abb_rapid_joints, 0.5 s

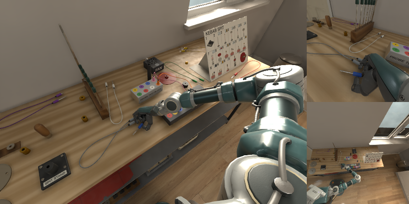R joints 74 70 -110 108 96 -14 16, 462 -168 2, -16 48 -86, 95 31 -1, 15, tips 17 26 106, 17 68 108, 7 44 74, -10 40 66, -22 39 59. Torso joints 638. Base. Camera 120 -44 596, 57 -33 -76, -51 -86 0
MoveAbsJ [74.4,69.8,-110.4,107.7,96.2,-14.3,15.7], vmax, fine, tool0;
g_MoveTo 14.9;
Set_thumb [16.7,25.8,106.4];
Set_index [17.3,67.8,107.7];
Set_middle [6.5,43.6,73.8];
Set_ring [-9.9,40.1,65.7];
Set_little [-21.7,39.4,59.4];
Set_torso [638.1];
Set_base [0.0,0.0,0.0];

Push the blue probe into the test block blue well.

MoveAbsJ [74.3,69.7,-110.4,107.6,96.3,-14.2,15.6], vmax, fine, tool0;
g_MoveTo 15.5;
Set_thumb [16.7,25.7,106.4];
Set_index [16.3,68.8,107.7];
Set_middle [6.5,43.9,73.5];
Set_ring [-9.9,40.1,65.2];
Set_little [-21.1,39.3,58.6];
Set_base [0.0,0.1,0.0];
